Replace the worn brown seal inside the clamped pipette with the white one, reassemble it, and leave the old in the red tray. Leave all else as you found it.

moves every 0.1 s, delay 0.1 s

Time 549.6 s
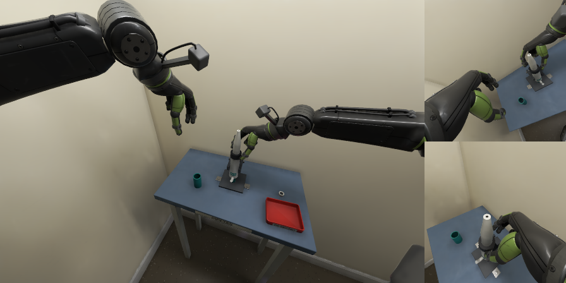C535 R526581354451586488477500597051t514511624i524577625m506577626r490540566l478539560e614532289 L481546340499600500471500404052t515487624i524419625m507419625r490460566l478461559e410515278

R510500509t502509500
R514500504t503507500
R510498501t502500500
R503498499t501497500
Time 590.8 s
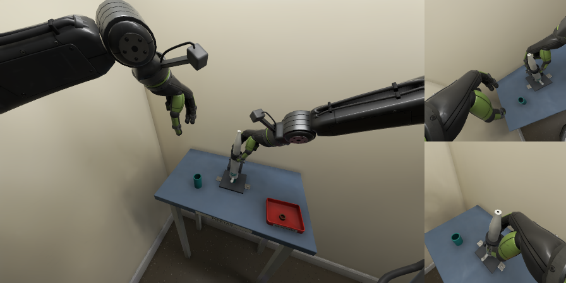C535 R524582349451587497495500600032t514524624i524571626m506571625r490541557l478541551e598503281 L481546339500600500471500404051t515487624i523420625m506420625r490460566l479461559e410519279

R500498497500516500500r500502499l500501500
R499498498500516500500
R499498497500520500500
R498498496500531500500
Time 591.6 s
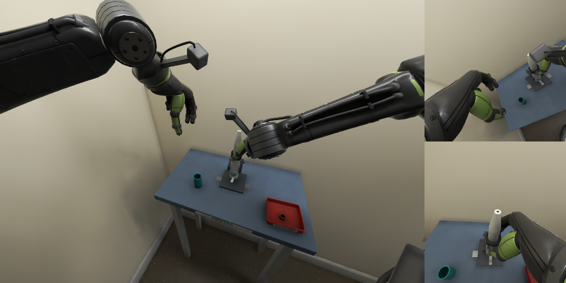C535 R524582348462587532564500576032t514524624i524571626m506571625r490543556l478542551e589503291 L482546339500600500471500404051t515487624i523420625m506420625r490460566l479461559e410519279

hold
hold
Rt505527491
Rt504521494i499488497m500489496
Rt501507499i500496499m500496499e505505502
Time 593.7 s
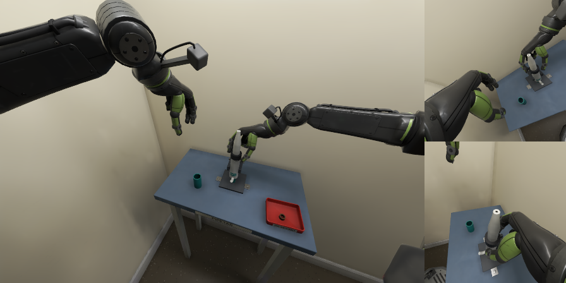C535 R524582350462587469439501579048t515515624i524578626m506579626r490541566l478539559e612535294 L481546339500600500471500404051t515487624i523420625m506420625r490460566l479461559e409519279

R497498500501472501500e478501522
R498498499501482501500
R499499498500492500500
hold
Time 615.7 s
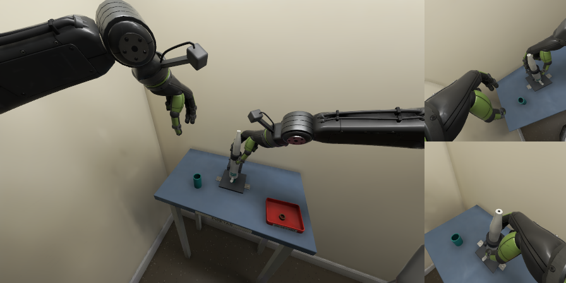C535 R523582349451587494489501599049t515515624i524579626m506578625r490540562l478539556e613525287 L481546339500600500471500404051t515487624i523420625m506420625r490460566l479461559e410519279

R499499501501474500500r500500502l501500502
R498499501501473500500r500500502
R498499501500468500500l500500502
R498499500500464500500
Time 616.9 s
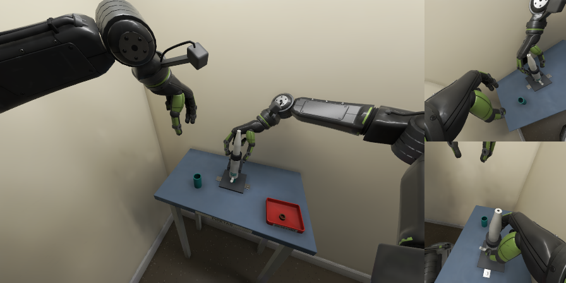C535 R523582349476587456412499547049t515515624i524579626m506578625r490540566l479539560e604536303 L481546339500600500471500404051t515487624i523420625m506420625r490460566l479461559e410519279

R499499499499501499500
Ri500494500m500496500
R500499499t500504500i500494500m500496500
R500499499501501500500t500504500i500494500m500496500
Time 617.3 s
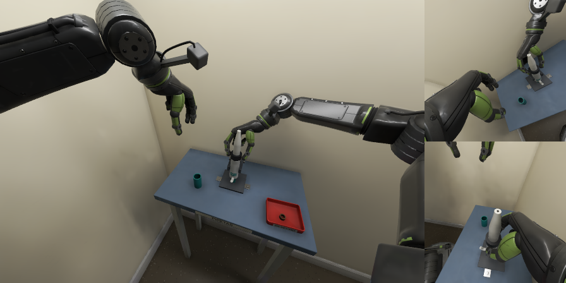C535 R523582349476586456412501548040t515519624i524573626m506575625r490540566l479539560e604536303 L481546339500600500471500404051t515487624i523420625m506420625r490460566l479461559e410519279

Ri500499499m500496500
Rt500499500i499500499m500496500
R500499498500502500500t500505499i499494499m500498499
R500499498500508500500t501515497i499488498m500494498r500500498l500500498
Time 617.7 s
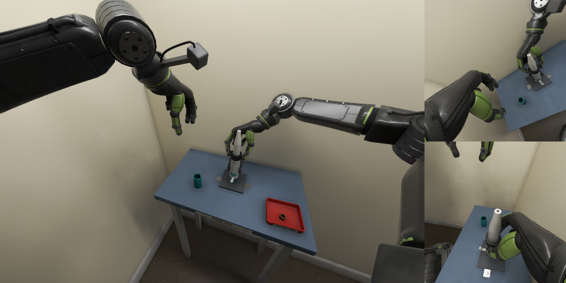C535 R523582349476587456413500549036t515521624i524572625m506572625r490540566l479539560e604536302 L481546339500600500471500404051t515487624i523420625m506420625r490460566l479461559e410519279

R501499498500516500500t502522494i499486497m500491496r500500497l501500497
R502499497500526499500t502520495i498488497m500492497
R502499497500534499500t502520495i498487497m500491497r500500497l501501497
R502498497501535500500r500500497
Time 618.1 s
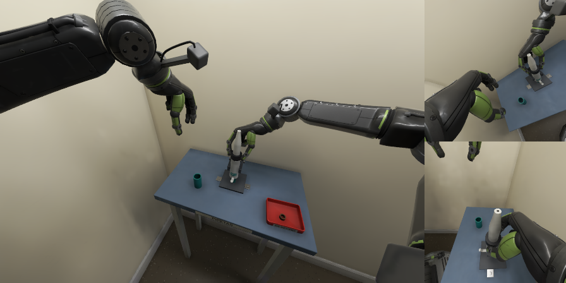C535 R524582349467587463427501568032t515523624i525570626m506571624r490540563l479539557e609534296 L482546339500600500471500404051t515487624i523420625m506420625r490460566l479461559e410519279

R501498497501529500500t503523494i498486496m500490497l500500498
R500498497500524500500t503525493i497484496m499489497r500500497l500500498
R499498497500522500500t503524493l500500498
R499498497500522500500t503518495i498488497m500492497r500501497l500501498e475450486
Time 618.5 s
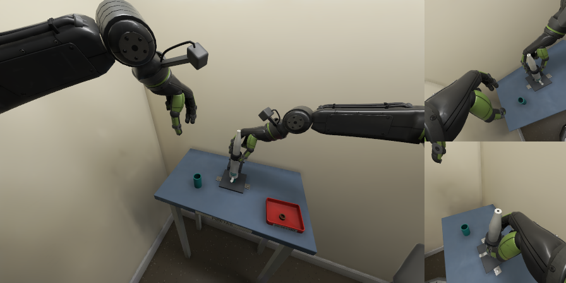C535 R524582349454587481463501593032t515523624i525570626m506570625r490540560l479540555e612524288 L481546339500600500471500404051t515487624i523420625m506420625r490460566l479461559e410519279

R500498497500521500500l500501498e469451488
R500498496500519500500l500501498e477469491
R500498496499518500500t504522494i498486496m499491497r499501498e495494498
R500498497500518500500t504524493i498484496m499489496l500501499e505509504
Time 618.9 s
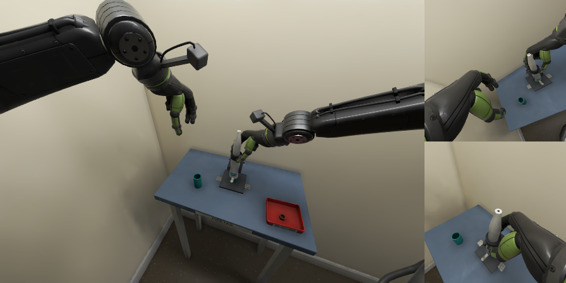C535 R524582349451587496493501600032t514523624i524570626m506571625r490541557l478541552e602506282 L481546339500600500471500404051t515487624i523420625m506420625r490460566l479461559e410519279

R499498497500518501500t505526492i497483495m499487495r500501499e507513508
R499498497500520501500m500487496r500502499e503512511
R499498496500530500500e488502517
R498497496500539500500m500488496e473497526
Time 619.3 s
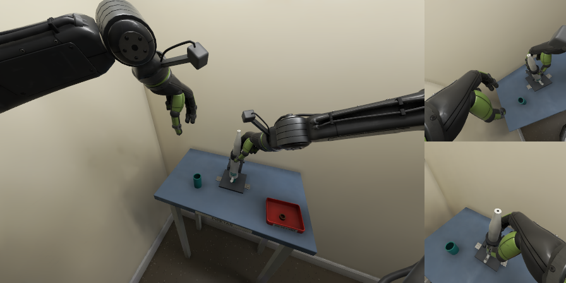C535 R524582348451587509520501598032t515524624i524571626m506571625r490542556l478542551e603510285 L482546339500600500471500404051t515487624i523420625m506420625r490460566l479461559e410519279

R497497496501536500500e471501529
R498497496501527500500e477506525
R499497497500516501500e487505515
R499497498
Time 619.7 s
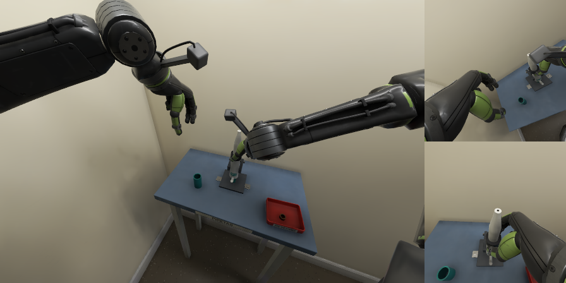C535 R524582348462587532565500576032t515523624i524570626m506570625r490543556l478542551e593511296 L481546339500600500471500404051t515487624i523420625m506420625r490460566l479461559e410519279

hold
hold
Rt504523493i499485496m500490496e502504502
R499497498500498500500t501510498i499494499m500496499e506509502
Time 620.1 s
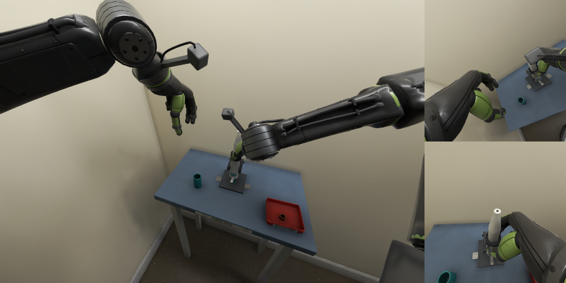C535 R524583348463587534568501573032t515523624i524570626m506570625r490543556l478542551e591511297 L482546339500600500471500404051t515487624i523420625m506420625r490460566l479461559e410519279

R500497499500491500500t500499500i500501500m500501500e518516499
R500497500500482500500t500497500i499503500m500503500
R501498501500468500500t500495500i500504500m500504500
R502500502500458500500t501492500i500507500m500507500r500498504l500499503e543524472
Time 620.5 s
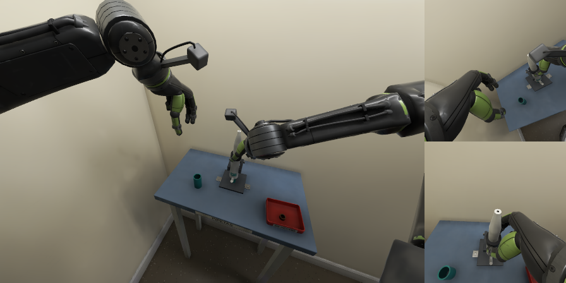C535 R524582348459587528558501582036t514521624i524573626m505573625r490543556l478542551e599517296 L482546339500600500471500404051t515487624i523420625m506420625r490460566l479461559e410519279

R502500502500461500500t500494500i500505500m501507500e528510474
R500499502500468500500t500497500m501503500r500498507l501498506e512499483
R499499502500473500500r500500504l500499503
R499499502500474500500r500500504l500500503
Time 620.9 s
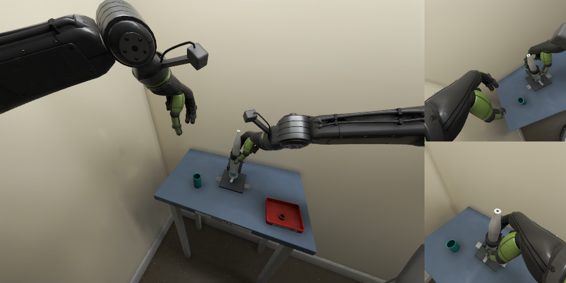C535 R523582349450587502506501600049t515515624i524578626m506580625r490541560l478540554e611522287 L481546339500600500471500404051t515487624i523420625m506420625r490460566l479461559e409519279

R500499502500474499500m500499500r500500502l500500502
R500499501501475499500r500500502
R499499501501475500500r500500502
R499500500500474500500l501500501
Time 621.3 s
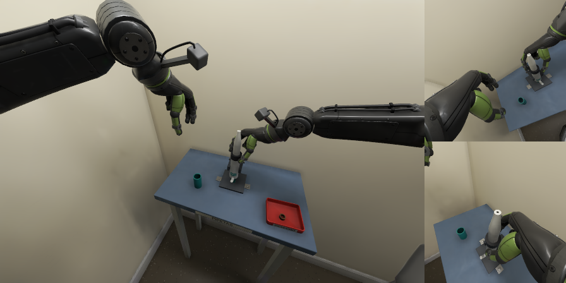C535 R524582349453587483468501595049t515515624i524579626m506579625r490541564l478540558e613527288 L481546339500600500471500404051t515487624i523420625m506420625r490460566l479461559e410519279

R498500500500470500500r500499501
R497499501500465500500r500499501
R496499500500466500500l500499501
R497498499500472501500
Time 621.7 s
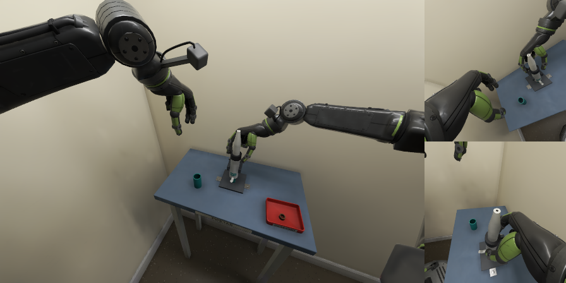C535 R524582350465587464430501572049t515515624i524579626m506578625r490540566l479540559e610535296 L481546339500600500471500404051t515487624i523420625m506420625r490460566l479461559e409519279

R498498499500481501500
R499499499501491500500
hold
hold
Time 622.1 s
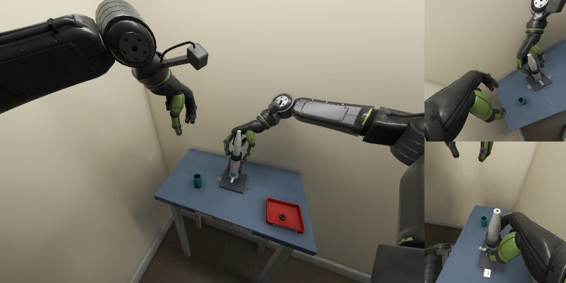C535 R524582349476587456412500548049t515515624i524579626m506578625r490540566l478539560e604537303 L481546339500600500471500404051t515487624i523420625m506420625r490460566l479461559e410519279

R499499499500500500500
R499499499
hold
Rt500505500i500494499m500495500
R499498498500501500500
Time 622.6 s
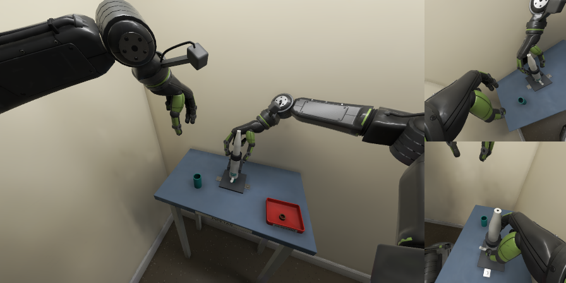C535 R523582349476587456412500548049t515515624i524579626m506578625r490540566l478539560e604537303 L481546339500600500471500404051t515487624i523420625m506420625r490460566l479461559e410519279

Rt500505500i500495500m500495500e499495499
Rt500504500i500496500m500495500
R500499499500501500500t500503500i500496500m500495500
Rt500503500i500495500m500501500
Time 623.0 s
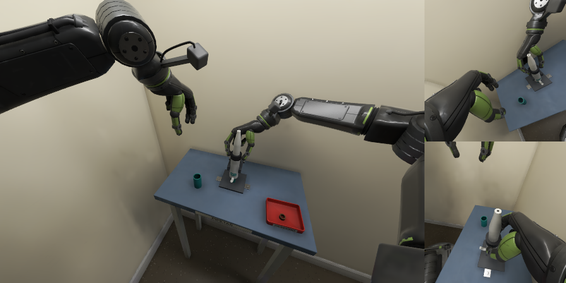C535 R523582349476587456413500549038t515520624i524573625m506573625r490540566l478539560e604536302 L481546339500600500471500404051t515487624i523420625m506420625r490460566l479461559e410519279

Ri500499500m500498499
Rt501513498i499494499m500492498r500500498l501501498
R500499498500504500500t502523494i498489497m499487496r500500497
R500499498500511500500t502524493i498487496m499487495l501500497
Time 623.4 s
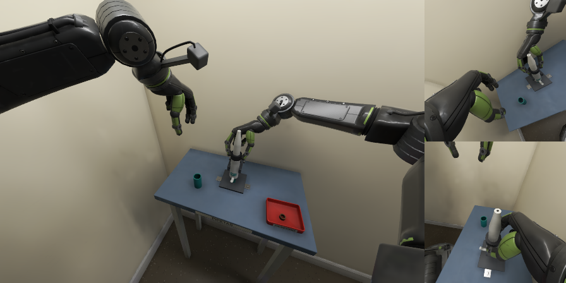C535 R524582349475586456413500550034t515523624i524571626m507572625r490540565l479539559e604536302 L482546339500600500471500404051t515487624i523420625m506420625r490460566l479461559e410519279

R501499498501520500500m499487496r500500497l500500497
R502499497501530499500t502524493m500487496r500500497
R502499497500536499500t502525492i499487497m500487496r500500497l500500498
R501498497500532500500r500500497l501501498e507475477
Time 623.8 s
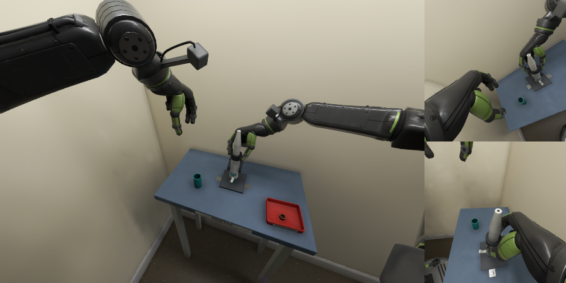C535 R524582349462587468436501577032t515524624i523571625m506571625r490540561l479540555e610533295 L482546339500600500471500404051t515487624i523420625m506420625r490460566l479461559e410519279

R500498497500525500500l501501498
R500498497500521500500r500501497l500501498
R499498497500520500500
R500498497500520500500
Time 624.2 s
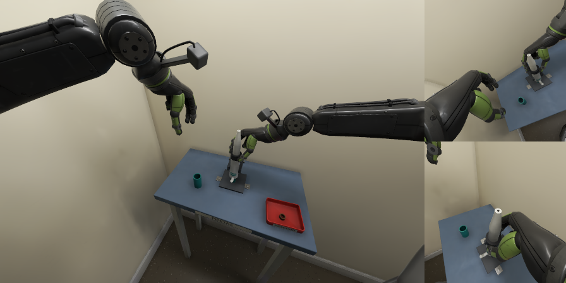C535 R524582349453587484469500595032t515524624i524570625m506571625r490540558l479541553e611522287 L481546339500600500471500404051t515487624i523420625m506420625r490460566l479461559e410519279

R500498497500519500500r499501499l500501498e466452488
R500498497500517500500e474469492
R500498497500516500500
R500498497500516500500m500486495r500501499e508509503
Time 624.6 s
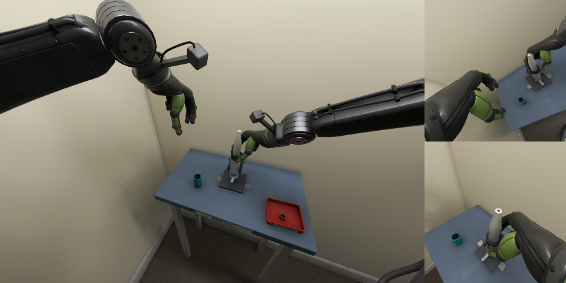C535 R524582349451587497495500600032t514524624i524570625m506572625r490541557l478542551e599504282 L481546339500600500471500404051t515487624i523420625m506420625r490460566l479461559e410519279

R499498497500517501500e511516507
R499498497500517501500
R499498497500524500500
R498498496500536500500e476494520
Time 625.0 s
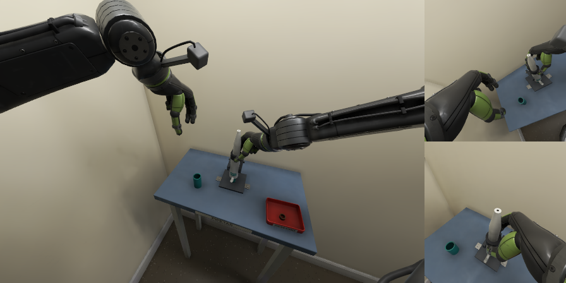C535 R523582348451587510520501598032t515524624i524570625m507572625r490542556l478542551e601507283 L481546339500600500471500404051t515487624i523420625m506420625r490460566l479461559e410519279

R498497496501539500500e472500527
R498497496501532500500e477505526
R499497497500521501500e484506519
R499497498500509501500
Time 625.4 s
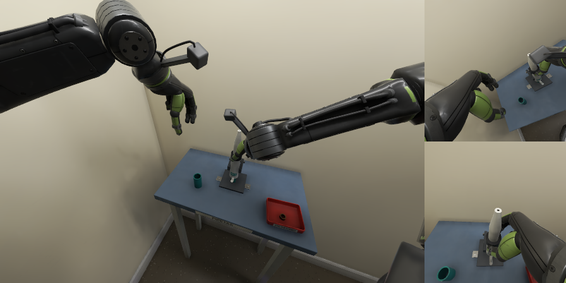C535 R524582348462587532565500576032t514524624i524570625m507572625r490542556l478542551e591507293 L482546339500600500471500404051t515487624i523420625m506420625r490460566l479461559e410519279

hold
hold
hold
Rt502514497i499492498m499492498e504504501
R500497498500498500500t500501500i500499500m500499500e508509502
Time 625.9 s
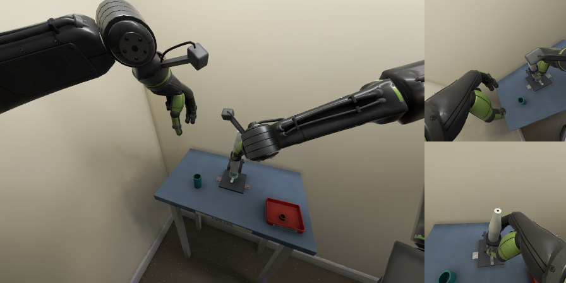C535 R523583348463587534568501573032t514524624i524570625m507572625r490542556l478542551e589508296 L482546339500600500471500404051t515487624i523420625m506420625r490460566l479461559e410519279

R500497499500491500500t500498500i500502500m500502500e521519501
R501498500500482500500t500496500i500504500m501504500e533526496
R502499501500469500500t500493500i500507500m500507500r500499502l500499501
R502500502500459499500t501492500r500500504l500498504
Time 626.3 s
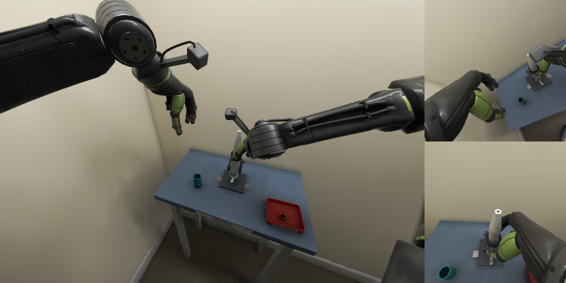C535 R524582348459587528557501582037t514521624i524573625m507574626r490542556l478542551e598515295 L482546339500600500471500404051t515487624i523420625m506420625r490460566l479461559e410519279

R501500502500462500500t501495500i499504500m500502500r500499503l500499503e530515477
R500500501500469500500t501499500i499501500r500499506l501499505e513499482
R499499501500473500500e504494489
R499499501500475500500r500499504l500500503
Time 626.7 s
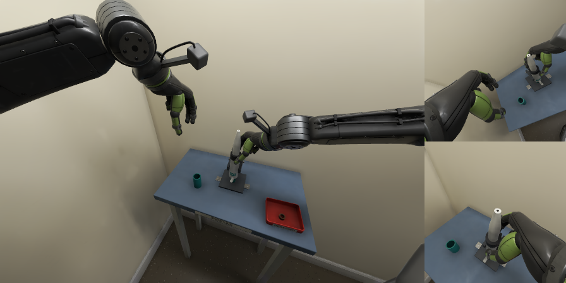C535 R523582349450587503507501600049t515515624i524579626m507579626r490541561l478540554e610521287 L481546339500600500471500404051t515487624i523420625m506420625r490460566l479461559e409519279

R500499502501476500500r500500502l500500502
R500499502501476500500r500500502l500500502
R499499502500476500500
R499499501500476499500
